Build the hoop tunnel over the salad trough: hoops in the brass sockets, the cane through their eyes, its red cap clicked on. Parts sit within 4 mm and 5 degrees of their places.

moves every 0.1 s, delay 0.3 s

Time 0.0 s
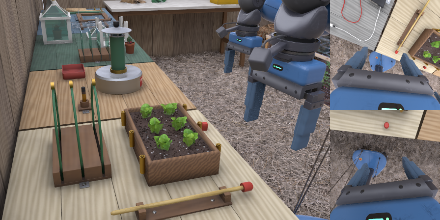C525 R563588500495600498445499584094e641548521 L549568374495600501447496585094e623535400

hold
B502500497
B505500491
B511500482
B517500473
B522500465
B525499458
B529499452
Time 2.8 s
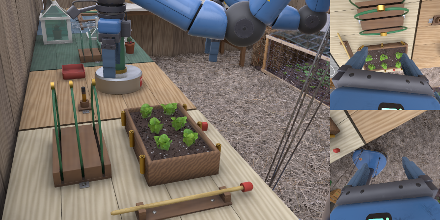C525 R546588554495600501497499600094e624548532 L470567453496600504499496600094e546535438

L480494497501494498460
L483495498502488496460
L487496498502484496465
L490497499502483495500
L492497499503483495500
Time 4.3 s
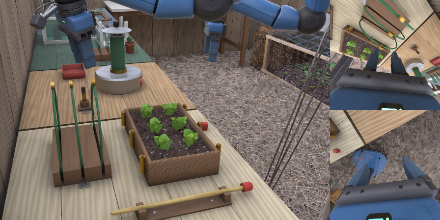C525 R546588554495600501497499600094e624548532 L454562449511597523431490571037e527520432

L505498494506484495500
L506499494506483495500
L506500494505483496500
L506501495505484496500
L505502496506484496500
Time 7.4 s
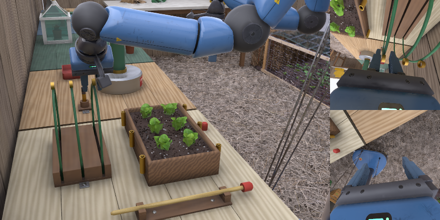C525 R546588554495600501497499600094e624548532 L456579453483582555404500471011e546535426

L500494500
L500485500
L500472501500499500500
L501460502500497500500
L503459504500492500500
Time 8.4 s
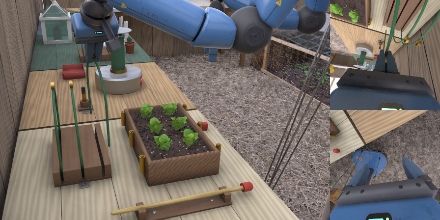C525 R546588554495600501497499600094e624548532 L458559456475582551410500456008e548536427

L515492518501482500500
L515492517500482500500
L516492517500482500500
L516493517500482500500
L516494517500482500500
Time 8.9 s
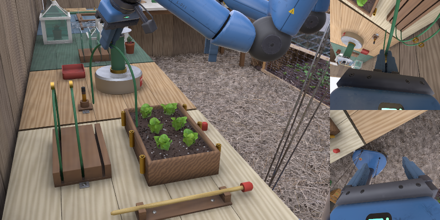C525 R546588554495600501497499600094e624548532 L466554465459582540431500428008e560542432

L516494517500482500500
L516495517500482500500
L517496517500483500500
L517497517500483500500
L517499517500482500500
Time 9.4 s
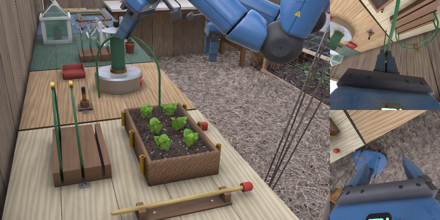C525 R546588554495600501497499600094e624548532 L475550474447582523460500408008e569544437

L517500517501482500500
L517503517501482500500
L516506517500482500500
L516510517500482499500
L514513514500483499500
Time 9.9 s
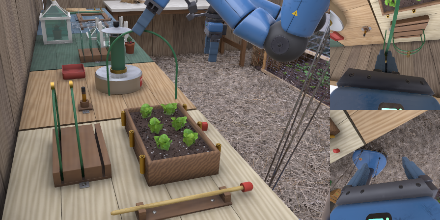C525 R546588554495600501497499600094e624548532 L485550484442582502497500400008e574545443

L510517510500485500500
L507518506500488500500
L504517502500493500500
L502512501
L501505500
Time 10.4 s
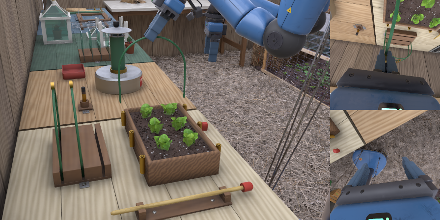C525 R546588555495600501497499600094e624548532 L492557491444582486525500403008e574544447

hold
hold
L500500500500499500500
hold
L501502500
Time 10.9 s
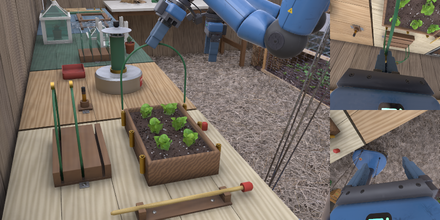C525 R546588554495600501497499600094e624548532 L492561491445582484528500404008e575544447

L501505500
L501509500
L501512500
L500517500
L500521500
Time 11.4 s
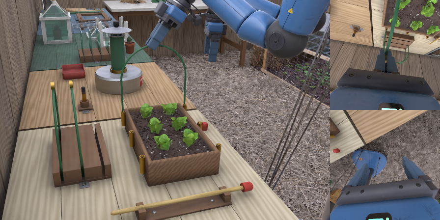C525 R546588554495600501497499600094e624548532 L493564491445582483529500404008e576544447

L500519499
L501514500
L501507500
hold
hold
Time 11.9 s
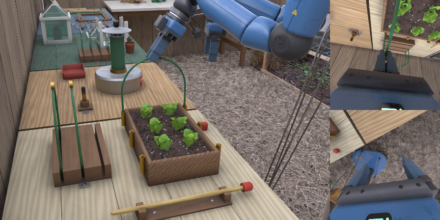C525 R546588554495600501497499600094e624548532 L492572491445582483529500404008e577545445

hold
L499501500501500500528
hold
hold
hold
hold
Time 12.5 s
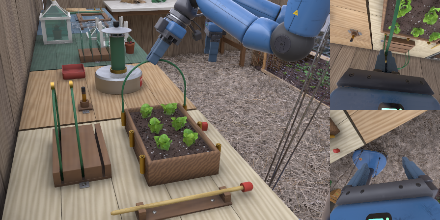C525 R546588554495600501497499600094e624547532 L493573491445582483529500404008e578545444

hold
hold
hold
L502498500
L506491501
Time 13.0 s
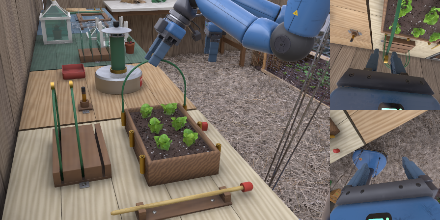C525 R546588554495600501497499600094e624548532 L492574491445582484529500404036e578545444

L512483503
L518471504500501500500
L521462502499504500500
L512464490499510500500
L501470478500515500500
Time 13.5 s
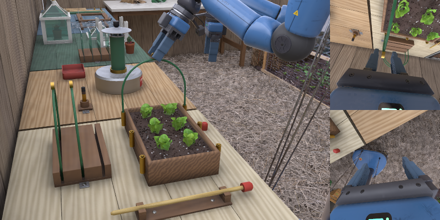C525 R546588554495600501497499600094e624548532 L497566492445582484528501404036e579545444

L494475471500518500500
L490480469500519500500
L485486469499519500500
L481490470499518500500
L478494472500518500500
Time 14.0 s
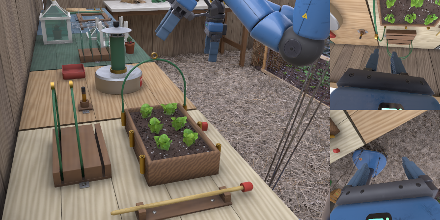C525 R546588554495600501497499600094e624548532 L499551483442582498504500400036e582546439

L476498473500519500500
L474502474499519500500
L472505475499519500500
L471506477500518500500
L472507477500518500500
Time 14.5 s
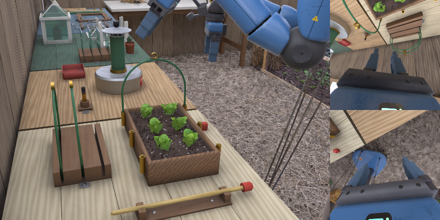C525 R546588555495600501497499600094e624548532 L487548467446582518469500405036e580547434

L472508478500519500500
L472509479500519500500
L472509479500519500500
L472510479500518501500
L472510479500518501500
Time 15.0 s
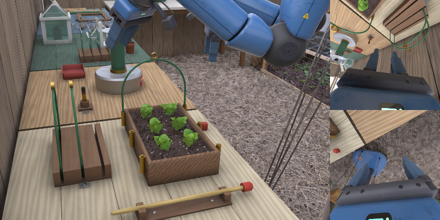C525 R546588554495600501497499600094e624548532 L471552454456582536437500422036e568544431

L472510479499519500500
L472513482499519500500
L473518487500518500500
L477527498500516500500
L482534510500513500500
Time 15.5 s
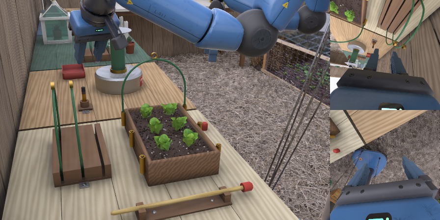C525 R546588554495600501497499600094e624548532 L454559442473582550412500453036e545534423

L488534517500507501500
L493528518499502501500
L497521514
L498514510
L499508505
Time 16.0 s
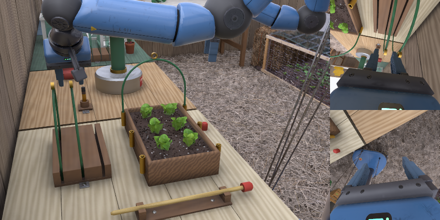C525 R546588554495600501497499600094e624548532 L445575447484582555404500471036e534526423

hold
hold
hold
hold
hold
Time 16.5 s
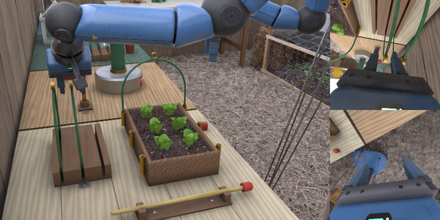C525 R546588554495600501497499600094e624548532 L444579449483582555404500471036e534526424

L501499500
L501499500
hold
hold
L500499500500500500464
hold
hold
L501500500
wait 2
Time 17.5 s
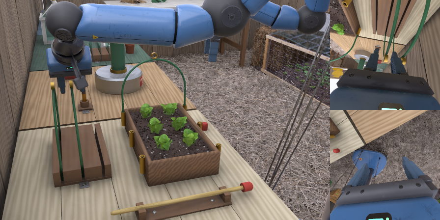C525 R546588554495600501497499600094e624548532 L444579449483582555404500470036e534526424

hold
hold
L500494500
L500485500
L501472500500499500500
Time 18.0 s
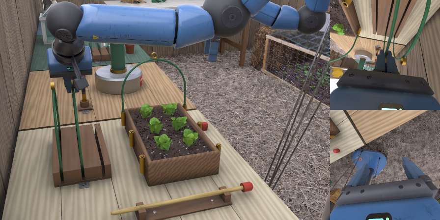C525 R546588554495600501497499600094e624548532 L444579449483582555404500470008e534526424

L503460500500497500500
L507459501500492500500
L513468501501486500500
L519479502501483500500
L522485502500482500500
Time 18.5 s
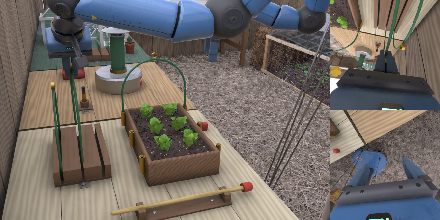C525 R546588554495600501497499600094e624548532 L445565449481582554406500467008e535527424

L524487502500482500500
L524488502500482500500
L524489501500482499500
L525489502501482499500
L525490502501482500500
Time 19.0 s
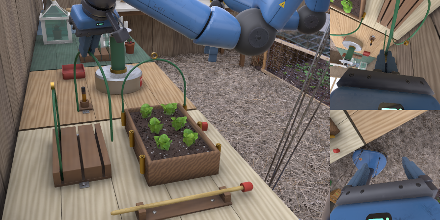C525 R546588554495600501497499600094e624548532 L456554450464582545422500438008e549537427

L525492503500482500500
L526493504500482500500
L527494505500482500500
L526496506500482500500
L526498507500483500500
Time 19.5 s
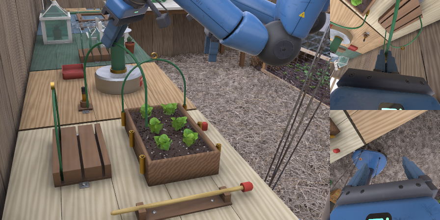C525 R546588554495600501497499600094e624548532 L470549451451582530448500415008e565543430

L526500507500482500500
L526502508500482500500
L526503509500482500500
L526504509500482499500
L526507509500482499500
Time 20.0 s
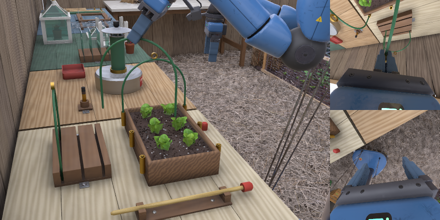C525 R546588554495600501497499600094e624548532 L486548455443582509484500401008e582547432

L524510508500482500500
L521513507500483500500
L516518505500485500500
L510519503501489500500
L506518501501494499500
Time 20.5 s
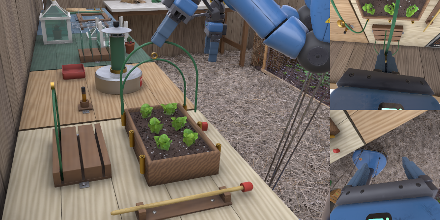C525 R546588554495600501497499600094e624548532 L500553459444582489518500402008e590547430

L502513500
L500506500500499500500
hold
L501499501
hold
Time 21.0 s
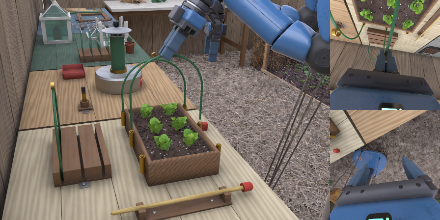C525 R546588554495600501497499600094e624548532 L502561460445582483529500404008e593548428

L500501500
L500503500500501500500
L501507500
L501511500
L500515500
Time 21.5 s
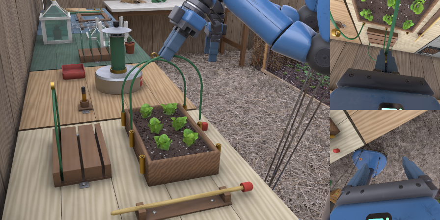C525 R546588554495600501497499600094e624548532 L502561460445582484529500404008e594547428

L500520500
L500520500
L501516500
L501510500
hold
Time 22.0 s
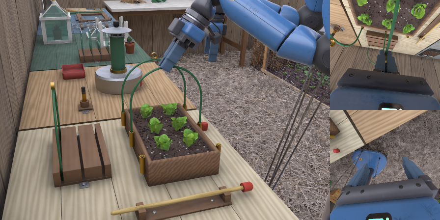C525 R546588554495600501497499600094e624548532 L503571460445582484529500404008e597547426

L500500500
hold
hold
L500500500500500500528
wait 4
L500500500
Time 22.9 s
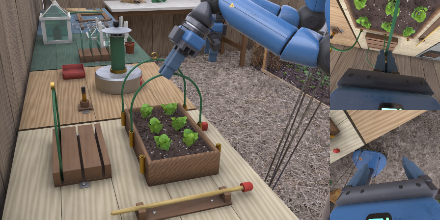C525 R546588554495600501497499600094e624548532 L503573460445582484529500404008e598547425

hold
hold
L503495501
L508488503
L514477505
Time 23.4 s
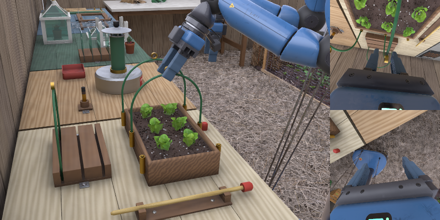C525 R546588554495600501497499600094e624548532 L503573460445582484529500404036e598547425

L520465505500502500500
L513460502500507500500
L496462497500513500500
L481467491500517500500
L473474488500518500500
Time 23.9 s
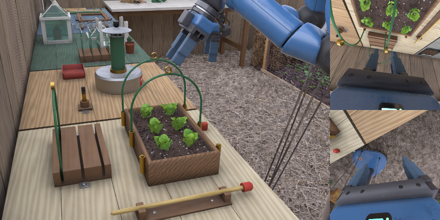C525 R546588554495600501497499600094e624548532 L509561462445582485526500403036e598547425

L468482488500519499500
L466488487500519499500
L465493486500519500500
L464497487500519501500
L464501487499518500500
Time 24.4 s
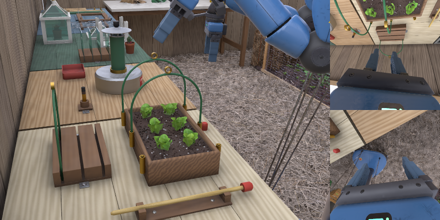C525 R546588554495600501497499600094e624548532 L495546456444583507490501401036e587547431

L465504487499518500500
L465506487499519500500
L466508487499519500500
L466509487499518500500
L466510488499518500500
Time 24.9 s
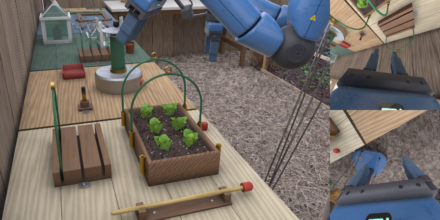C525 R546588554495600501497499600094e624548532 L475547449450583525455500411036e570545431

L466510488499519499500
L467510487499519499500
L467510487499518500500
L467511488499518500500
L467513489499518499500
